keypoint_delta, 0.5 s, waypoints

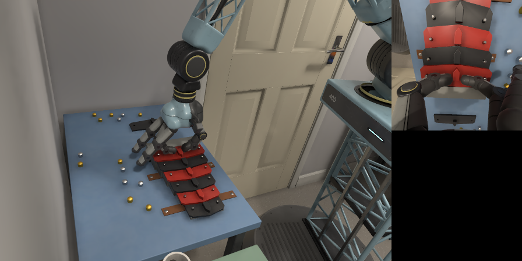R 7 506 668, 0 100 0, -91 0 -41, 16, tips 0 -21 158, 30 122 159, 0 18 160, -30 121 160. Camera 555, 6 54 84, 99 -11 0

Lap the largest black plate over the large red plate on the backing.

R497474508506500502493500496t500497500i500502498m500504500r500503497
